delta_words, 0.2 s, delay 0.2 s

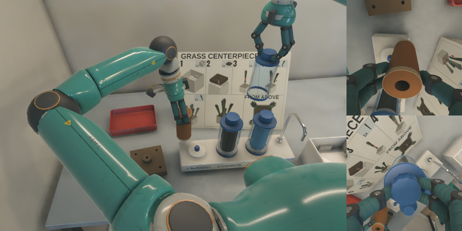R 273 362 642, 0 100 -1, 71 -1 -70, 32, tips 0 -24 145, 12 26 146, -12 24 146. L 12 523 551, 21 98 0, -5 1 100, 40, tips 0 28 145, 12 -28 146, -12 -29 146. Base. Camera 710, -3 69 72, 100 4 0

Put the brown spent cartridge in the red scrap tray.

R up 1 close 15t500529487i500473490m500477491 L left 55 down 6 away 46 ccw 17 close 15t500470488i500525492m500526492 B500500500
